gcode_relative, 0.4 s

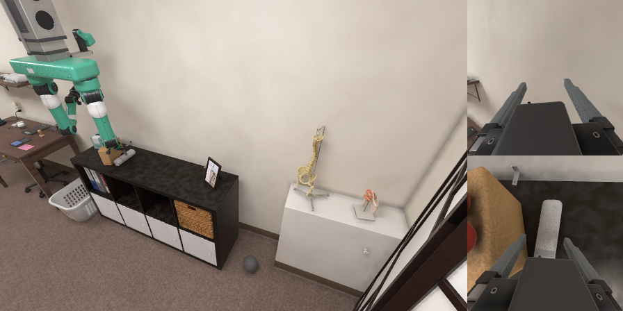R 226 39 871, 45 24 -86, 7 -97 -24, 80. L 379 419 1353, 85 49 17, 50 -86 0, 80. Base. Camera -840 -1421 1904, 76 31 -58, 37 -93 -1

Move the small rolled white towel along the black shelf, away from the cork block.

T1 G91 G1 X25.0 Y8.1 Z-53.3 A-2.3 B1.6 C-1.5 S79.8
